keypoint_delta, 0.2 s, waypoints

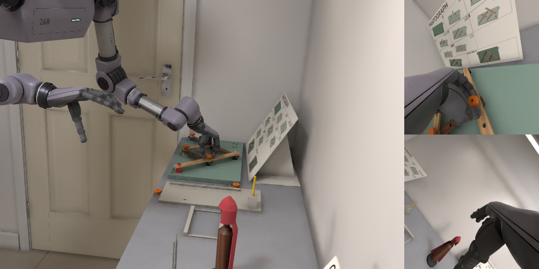R -235 344 1087, 66 71 -26, 75 -64 14, 96, tips 15 -12 123, 26 105 124, 5 106 125, -16 106 122, -40 102 103. L 61 625 1658, 0 100 0, -79 0 -61, 28, tips 15 -26 125, 22 -68 125, 5 -68 126, -11 -40 66, -27 -38 59. Base. Camera 690, 2 31 95, 100 -6 0

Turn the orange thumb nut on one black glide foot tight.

R500500500500500500500500500i500500500m500500500r500500500 L502499499518501493480500512t500500500i500501500m500500500r500500500l500500500 B500500500
